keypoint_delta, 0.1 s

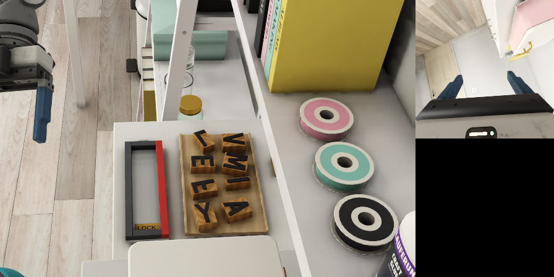R -245 559 563, 4 49 -87, 97 -23 -9, 98. Camera 893, 4 70 72, 100 -6 0

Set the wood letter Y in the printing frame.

R521520507537537536456548522
